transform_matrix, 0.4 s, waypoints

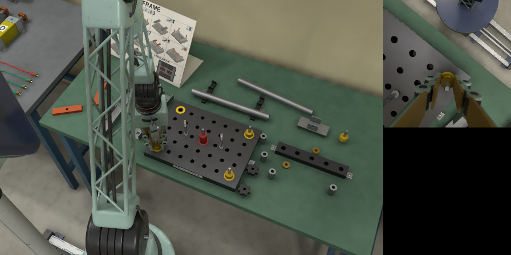R 489 6 56, 0 0 -100, -20 98 0, 29. Base. Camera -335 -282 1368, 57 10 -82, 12 -99 -4
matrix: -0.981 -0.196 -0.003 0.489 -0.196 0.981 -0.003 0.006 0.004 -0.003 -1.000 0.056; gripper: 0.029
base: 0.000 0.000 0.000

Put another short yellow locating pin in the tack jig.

matrix: -0.981 -0.196 -0.003 0.489 -0.196 0.981 -0.003 0.006 0.004 -0.003 -1.000 0.053; gripper: 0.041
